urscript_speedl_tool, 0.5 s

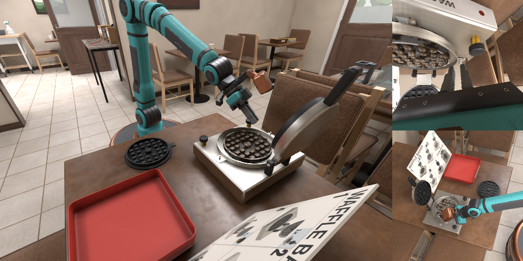R 209 331 584, 58 69 -43, 49 13 86, 14. Camera 1200, -1 54 84, 100 2 0

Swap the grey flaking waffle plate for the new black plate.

speedl(in_tool([0.032, 0.006, 0.053, 0.00, 0.00, 0.00]), a=5)
rq_move(222)
